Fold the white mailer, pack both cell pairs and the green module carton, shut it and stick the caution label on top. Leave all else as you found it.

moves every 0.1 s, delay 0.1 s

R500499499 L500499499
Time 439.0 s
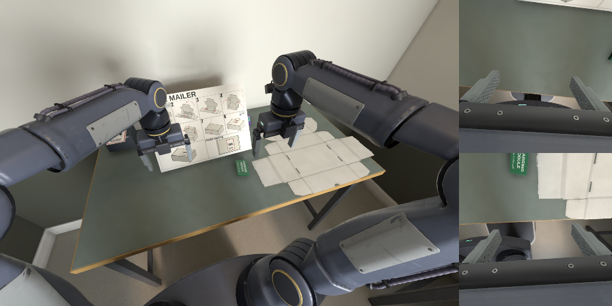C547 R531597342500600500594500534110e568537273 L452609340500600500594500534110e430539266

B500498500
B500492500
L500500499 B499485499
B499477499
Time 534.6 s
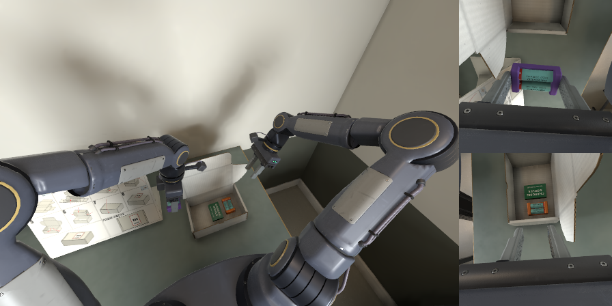C547 R519642357454586480465503594037e583558310 L453645325481598493532500405072e435543275

R506497529 L532544502
R505497529 L532544503500499499500
R504497526 L529540503
R503498515 L518525501
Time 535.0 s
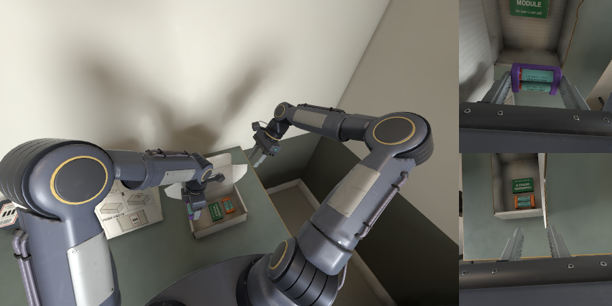C547 R521641370454586480465503594037e582564317 L467665327481598492535500406072e447552288

hold
hold
R499499498
hold
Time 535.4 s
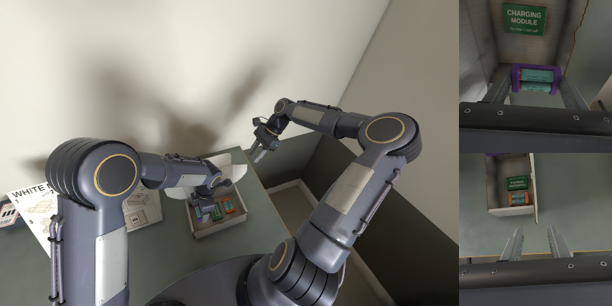C547 R522641373454586480465503594037e582565318 L470669327481598493535500406072e449553290

L500499499
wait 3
R499499499
R498499498
hold
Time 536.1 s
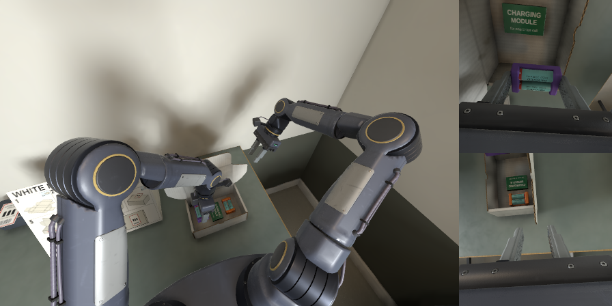C547 R522641373454586480465503594037e582565318 L470669327481598493535500406072e449553290

hold
hold
L497511507
L494525513
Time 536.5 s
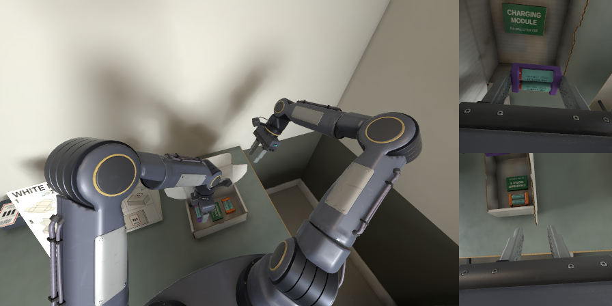C547 R522641373454586480465503594037e582565318 L470669327481598493535500406072e449554291

L495538510
L498543503
L500537499
L500527498
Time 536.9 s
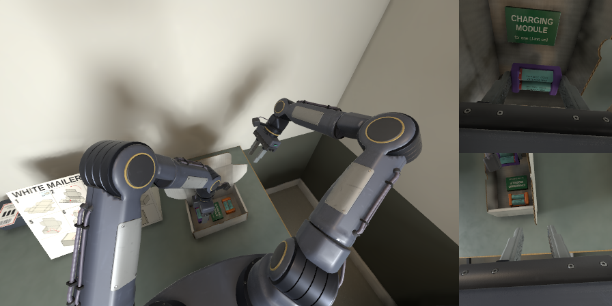C547 R522641373454586480465503594037e582565318 L469686331481598492535499406072e453565300

L499519499
L499514499500500500508
L499507499
hold
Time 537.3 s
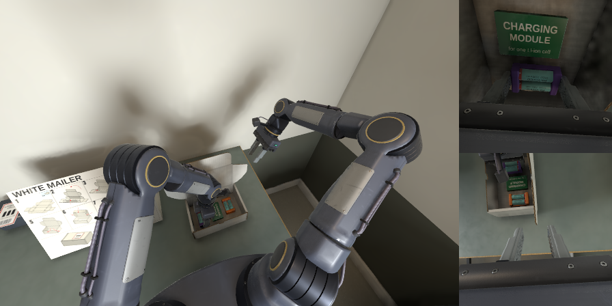C547 R522641373454586480465503594037e582565318 L469694331481598492535499406072e455570303

L500499499501500500500
hold
hold
hold
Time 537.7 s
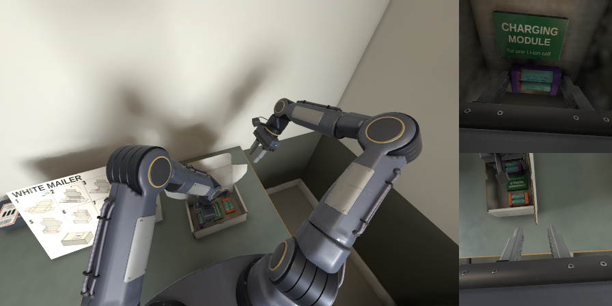C547 R522641373454586480465503594037e582565318 L469694331481598493535500406080e455569303

hold
L500477499500500499500
L499455499501500497500
L497446497502500494500
L493450494502500492500
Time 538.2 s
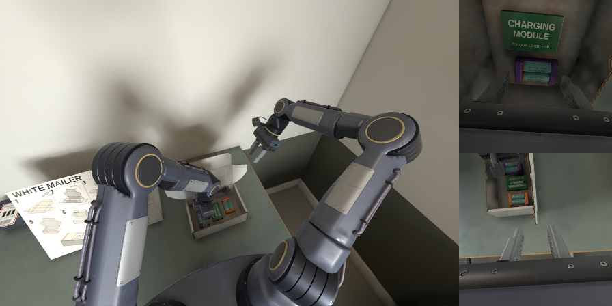C547 R522641373454586480465503594037e582565318 L469682331484599494535500406080e448559296

L485452490502500491500
L479454486503500490460
L474459483503499490460
L469461483503499490460
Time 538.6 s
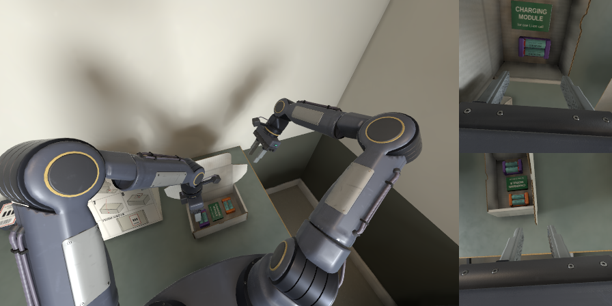C547 R522641373454586480465503594037e582565318 L462662327498600498535499406080e430546280

L467464490502500490500
L466465500502500490464
L468469517503500490500
L472476531503500491500
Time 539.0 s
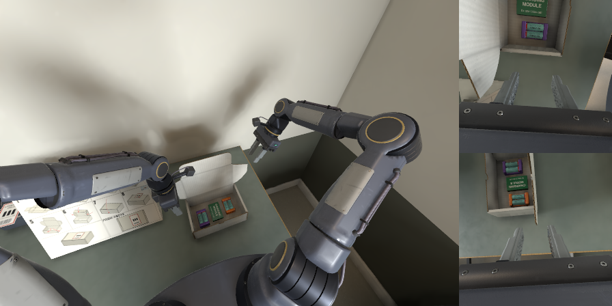C547 R522641373454586480465503594037e582565318 L449647325513599502535497406037e415542265

L475482541502500494500
L478486540501500496500
L487492525
L495497509
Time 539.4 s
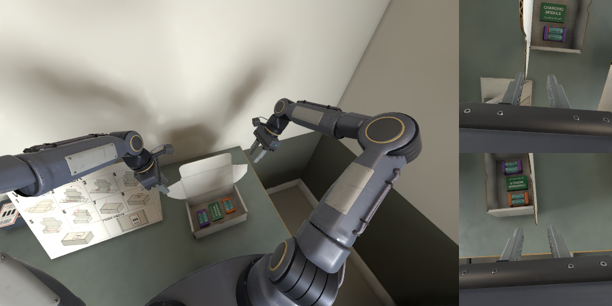C547 R522641373454586480465503594037e582565318 L440640340521598504535497406036e411546269

R500498498
hold
hold
hold
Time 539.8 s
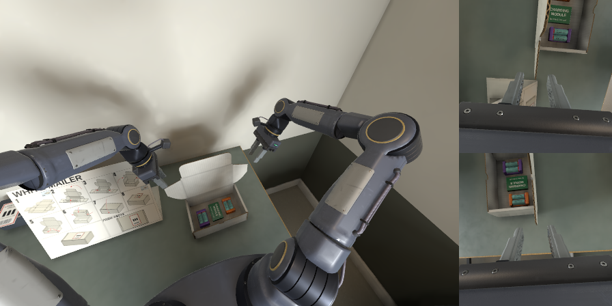C547 R522641373454586480465503594037e582565318 L438639342521598505535497406036e411547271

hold
L500500498
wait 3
Re496497501
Re488490500
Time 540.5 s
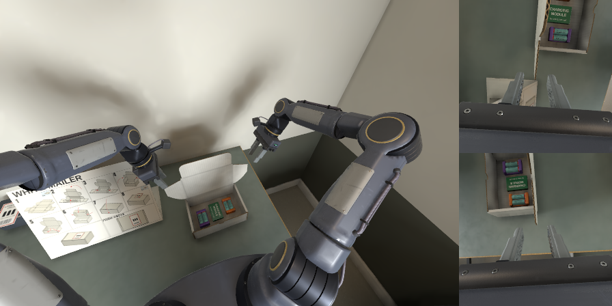C547 R522641373454586480465503594037e582565318 L438640342521598505535497406036e411547271

Re483486499
Re482486499
Re481487500
Re481488500
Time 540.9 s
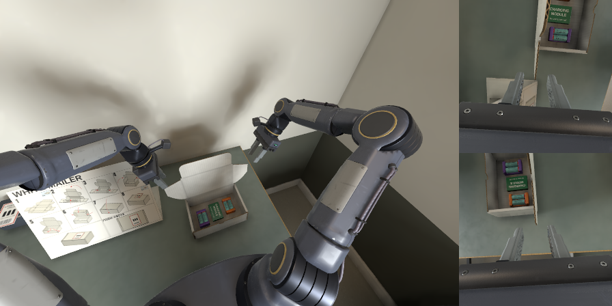C547 R522641373454586480465503594037e574558317 L438640342521598505535497406036e411547271

Re481489500
Re482491500
Re481491500
Re481492501
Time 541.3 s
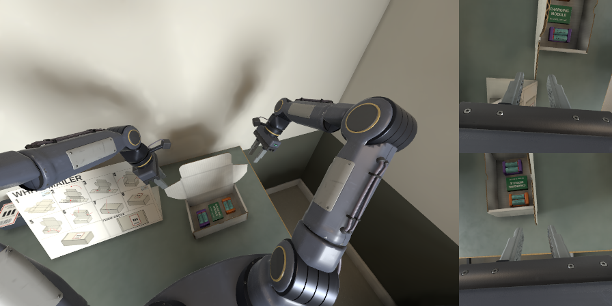C547 R522641373454586480465503594037e568555317 L438640342521598505535497406036e411547271

Re481493501
Re482494501
Re483495501
hold
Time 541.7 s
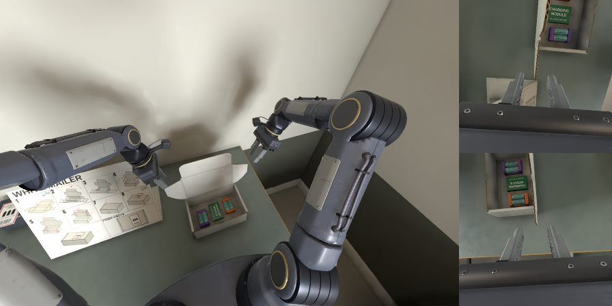C547 R522641373454586480465503594037e559551317 L438640342521598505535497406036e411547271

hold
hold
R491517496 L504519500500499500500
R483533493 L508537501e505510521
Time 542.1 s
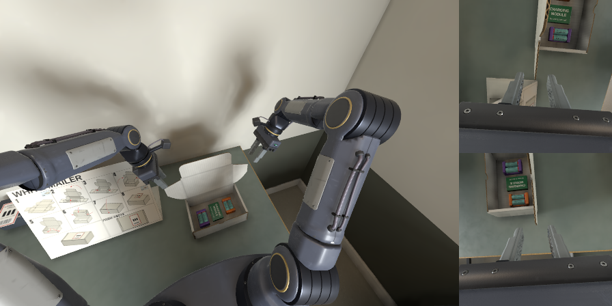C547 R522641373454586480465503594037e558551318 L439640342521598505535497406036e411548272

R483533493500499500500 L508537501499499501500e506510521
R489521494 L506523500
R495509495 L503510498
L500503498
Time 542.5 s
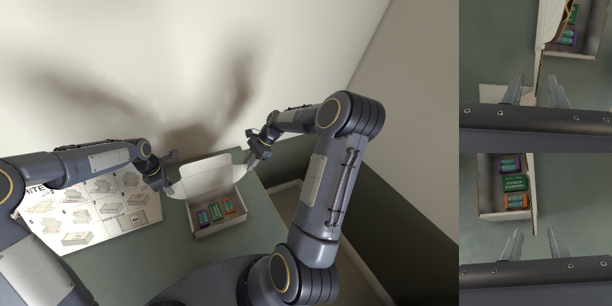C547 R516654370454586479464503593037e557554322 L442654343520598504536496407036e413551278

L499500499
R500499499500500500463 L499500499500500500464
L500499499
hold
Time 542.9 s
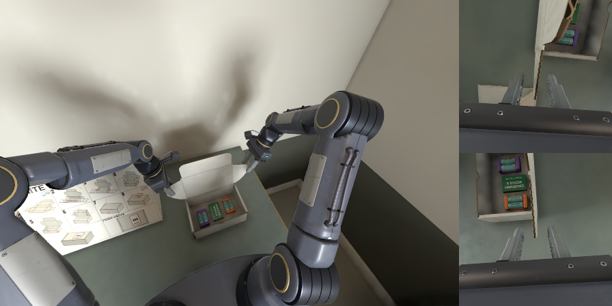C547 R516654370454586479464503593032e557554322 L442654343520598504536496407032e413551279

hold
hold
hold
hold
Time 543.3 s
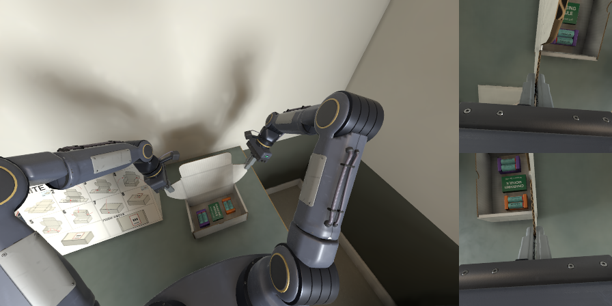C547 R516654370454586480464503593002e557554322 L442654343520598504536496407002e413551279

hold
R496498507501501500500 L496498508502501500500
R493497517502501500500 L492497518503502500500
R490497526502501500500 L489497528
R488498532 L488498534
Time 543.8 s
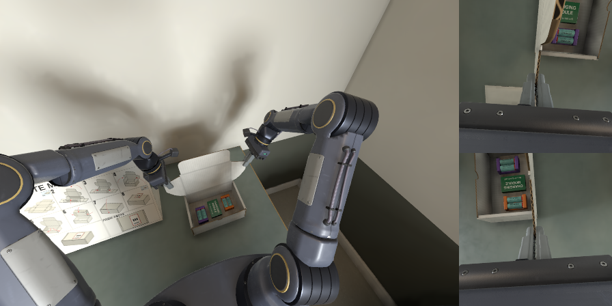C547 R513653377453586482466501594002e555557326 L439653350520598505534498406002e412554282

R486499536 L486499536501500500500
R486499536501502500500 L486499536501498500500
R487499530501512500500e486511512 L488498532501488500500
R489498523501523500500 L491498526501477500500
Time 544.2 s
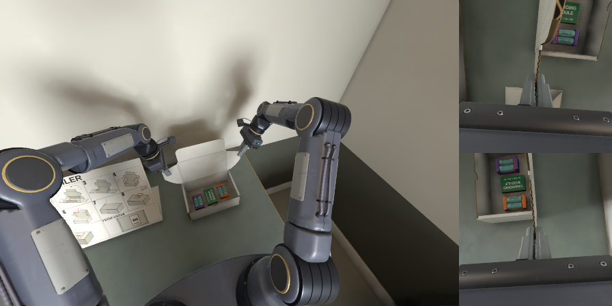C547 R508653390453586483468501595002e551563332 L434653364519598506537498407002e412560289

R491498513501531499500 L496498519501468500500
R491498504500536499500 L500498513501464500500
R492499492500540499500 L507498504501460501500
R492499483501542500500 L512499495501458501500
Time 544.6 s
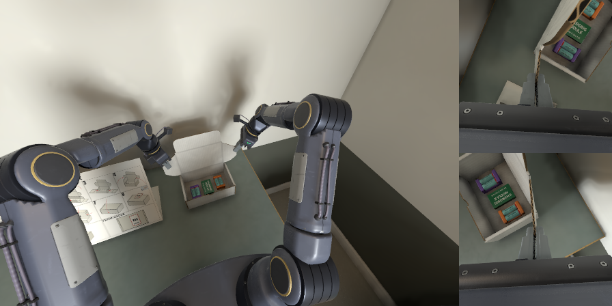C547 R504653395452587511523501597002e548556326 L433653371513598516580499440002e420560292

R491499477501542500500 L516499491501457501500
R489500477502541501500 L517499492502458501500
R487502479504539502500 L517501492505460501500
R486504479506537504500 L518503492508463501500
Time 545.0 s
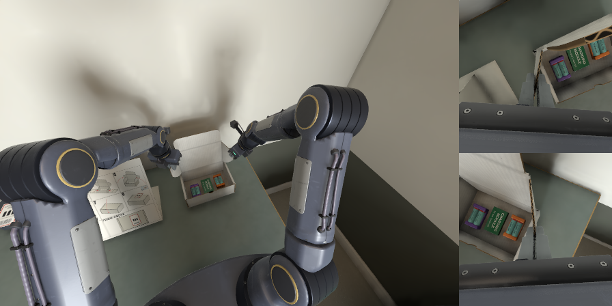C547 R500654387466585540575499566002e539545314 L440653369499597524600501497007e435553289

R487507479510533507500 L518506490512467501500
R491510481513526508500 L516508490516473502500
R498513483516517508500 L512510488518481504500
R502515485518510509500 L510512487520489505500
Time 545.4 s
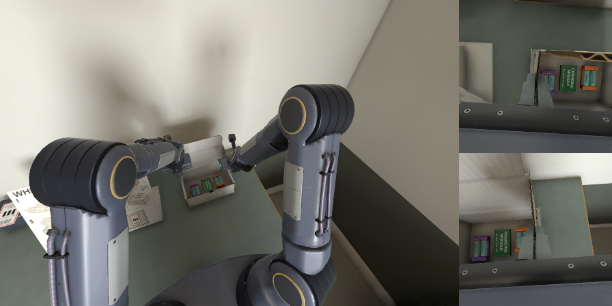C547 R496658379478572566595500531002e536546316 L446657365484590541593500537002e457550285

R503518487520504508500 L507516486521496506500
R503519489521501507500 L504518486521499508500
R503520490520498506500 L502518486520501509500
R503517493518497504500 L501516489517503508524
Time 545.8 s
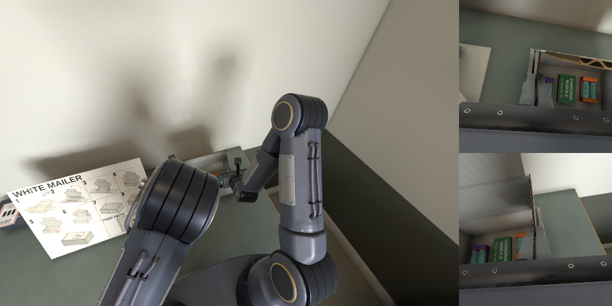C547 R497665375474549583596504528002e536559330 L448663361475573563592497540002e481556280

R501509496511498501500 L499510493509502505500
hold
R499499499500499499500
hold
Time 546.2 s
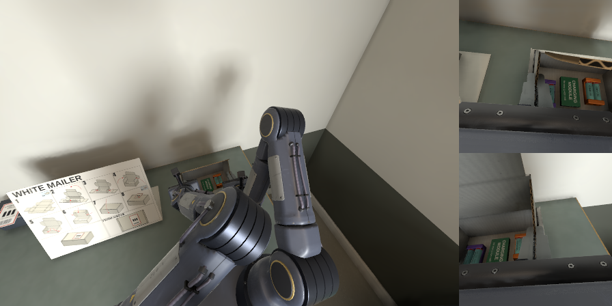C547 R497668373470537588595502531002e532573340 L448666359473564572593498537013e499571277

L500500498500500500500
hold
hold
L499499499
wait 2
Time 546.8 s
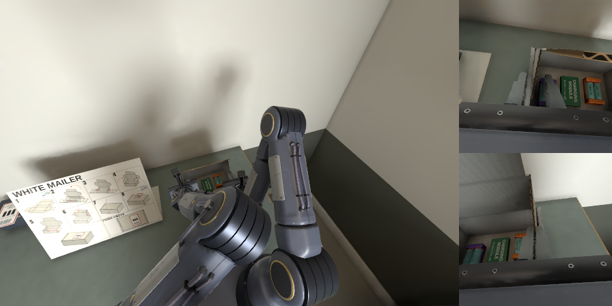C547 R498668373470537588595502532002e532573340 L448666359473564572593498537026e499571277

L503491489
L507482480
L510476478499501500500
L509475481497502501500
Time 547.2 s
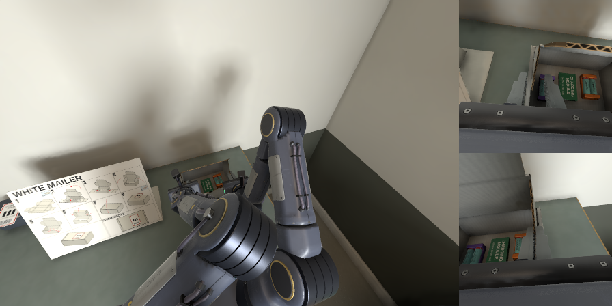C547 R498668374470537588595502532002e532573340 L451660353473564572593498537026e500565269

L509473484494505503500
L510472486490509504500
L510472487488512506500
L509472488487512507500
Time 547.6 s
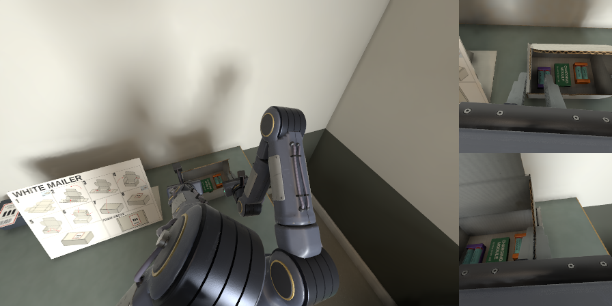C547 R498668374470537588595502532002e532573340 L455648347477572566597508525026e488549258

L511471489487514508500
L510471490487516509500
L511472494486517511500
L512473499486518512540
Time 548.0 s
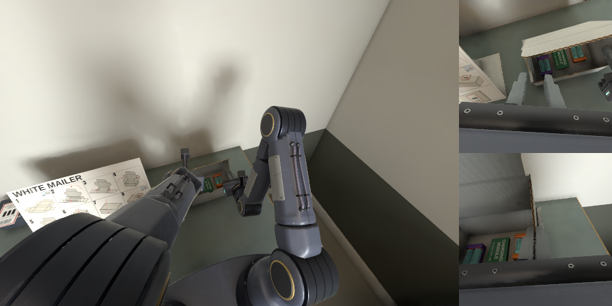C547 R498668374470537588595502532002e532573341 L460636343481581555597524499026e469537251

L514478507486520512540
L516483515485522512540e480500521
L515491521484523511540e489506531
L515496524483524509540e491511537
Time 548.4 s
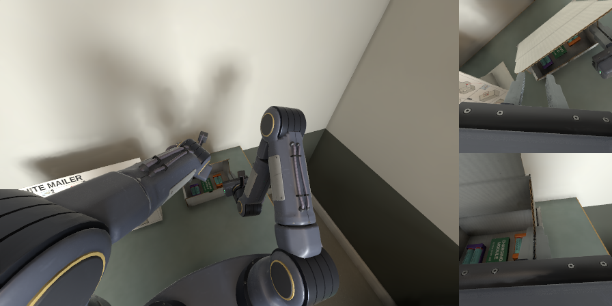C547 R498668373470537588595502532002e532573340 L467629349481588543585536463046e460537259

L514498525484525507500
L514498525484526505500
L515498525484527502500
L515499526485527500500
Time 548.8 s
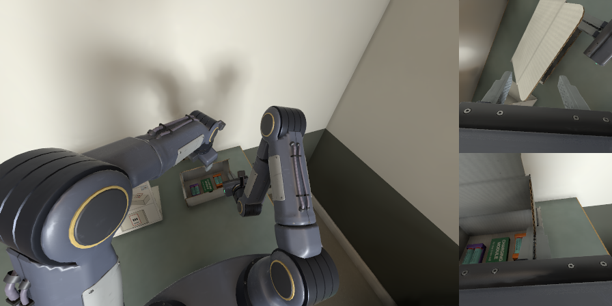C547 R498668373470537588595502532002e532572340 L473628360487596526561528426072e456544276

L515499526487526499500
L514501525489523498500
L511509521494514498500
L507516515
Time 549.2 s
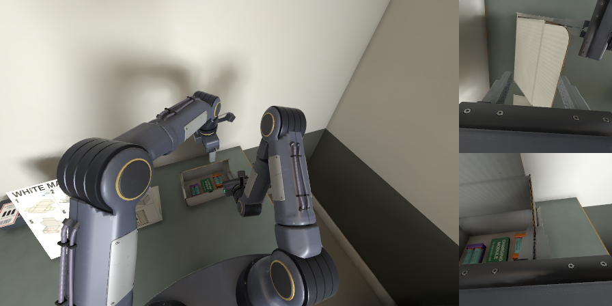C547 R498668373470537588595502532002e532572340 L479630371495599513535514407072e455555291

L504517507
L502514499
L503517491
L504520486
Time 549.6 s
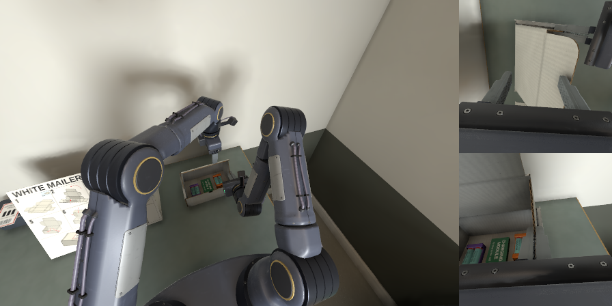C547 R498668373470537588595502532002e532572340 L480636373495599513535514407072e456558294

L504526487
L503531491
L500531497
L498529503
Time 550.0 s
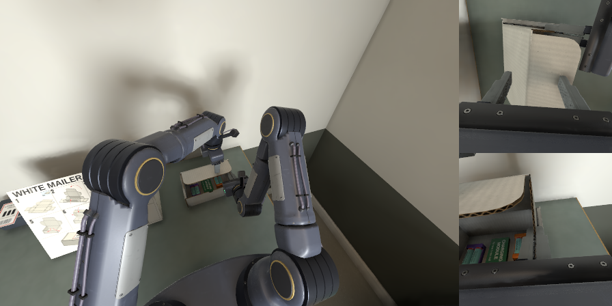C547 R498668373470536588595502532002e532573341 L482647368496599513535513407072e457558294

L496525507
L495520510
L496511507
L498504502
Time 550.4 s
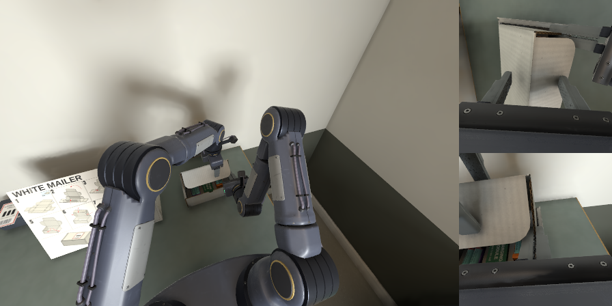C547 R498668373470537588595502532002e532573340 L481656371496599512535513407072e458564298

L500496496501500501500
R500499499500501500522 L501491493
L502487492
L501486493
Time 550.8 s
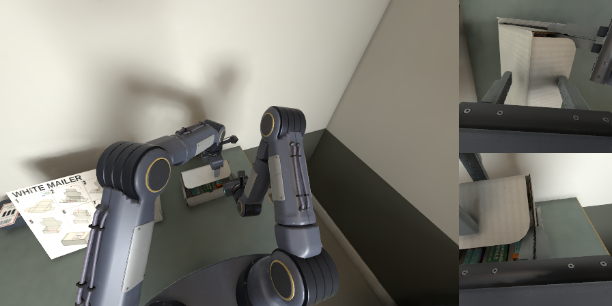C547 R498668373470537588595502531007e532573340 L482653369495599513535514407072e458561296

L500490495
R500499496
R504497485e504502502
R510496476499499498500e506499500
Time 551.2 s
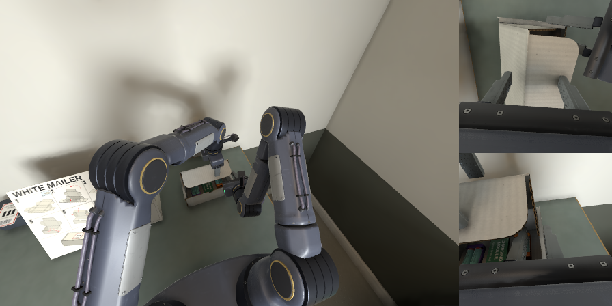C547 R499668371470537588595502531024e533573340 L482651368495599513535514407072e458560295

R515498483494494491500
R516501497489489484500
R516502506487485481500
R515501509487483480500
